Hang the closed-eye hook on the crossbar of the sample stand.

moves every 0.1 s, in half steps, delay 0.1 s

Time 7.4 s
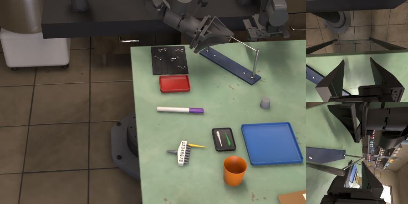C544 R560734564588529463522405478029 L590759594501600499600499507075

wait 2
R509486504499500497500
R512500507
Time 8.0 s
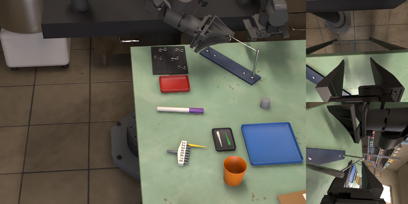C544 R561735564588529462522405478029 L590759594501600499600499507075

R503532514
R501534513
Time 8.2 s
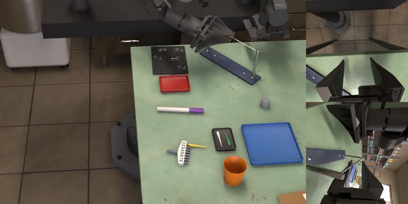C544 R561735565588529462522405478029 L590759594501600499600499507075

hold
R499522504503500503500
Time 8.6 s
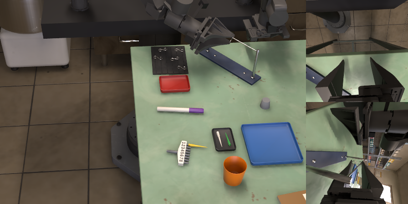C544 R561737566588529463522405477029 L590759594501600499600499507075

hold
R500516504503500503515
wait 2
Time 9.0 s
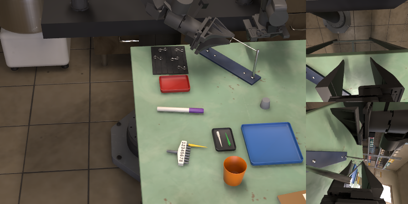C544 R561737566588529463522405477043 L590759594501600499600499507075

hold
R494510500501500503500
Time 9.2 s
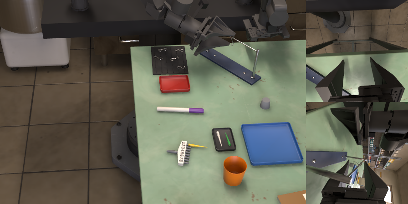C544 R561737566588529463522405477044 L590759594501600499600499507075

R483498495498500499500
R470492499498500499500
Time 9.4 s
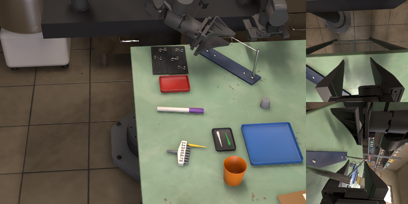C544 R561737565588529462522405477044 L590759594501600499600499507075

R458488498
R447476498
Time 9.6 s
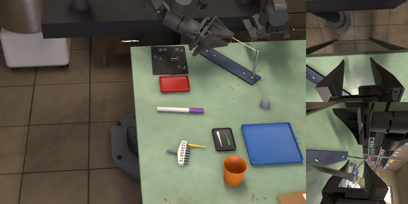C544 R558738565588530463523405477044 L590759594501600499600499507075

R438464499
R434458500
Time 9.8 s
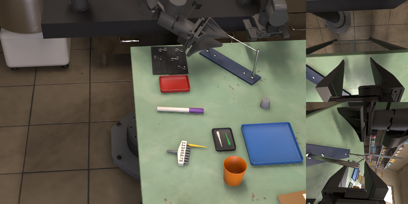C544 R553737565587531462523406476044 L590759594501600499600499507075

R438460504497500497500
R453470505500500500500
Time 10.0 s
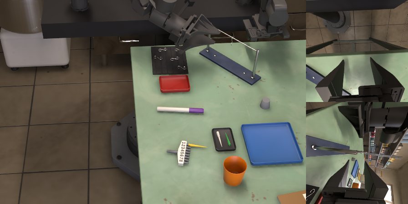C544 R546734565588529462522405477044 L590759594501600499600499507075

hold
hold
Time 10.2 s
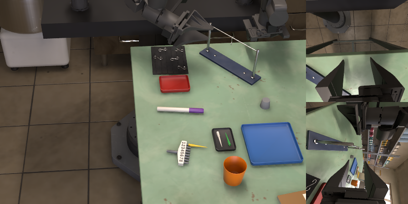C544 R543731565588529462522405477044 L590759594501600499600499507075

R494500504
hold
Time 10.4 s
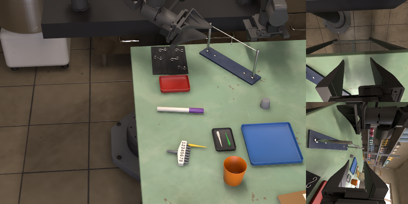C544 R543731565588529462522405477044 L590759594501600499600499507075

hold
hold
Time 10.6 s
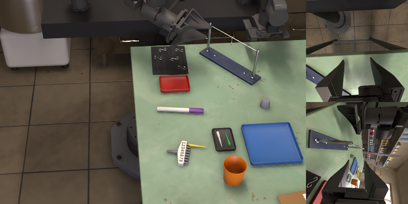C544 R542731565588529462522405477044 L590759594501600499600499507075

hold
hold
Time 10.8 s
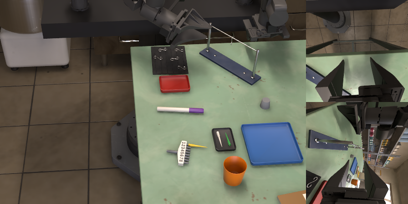C544 R542731565587529462522405477044 L590759594501600499600499507075

hold
hold
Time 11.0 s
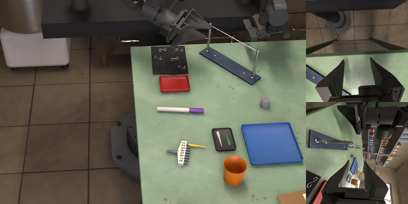C544 R542731565587529462522405477044 L590759594501600499600499507075

hold
hold
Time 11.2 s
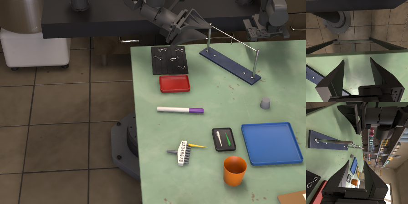C544 R542731565587529462522405477044 L590759594501600499600499507075

done
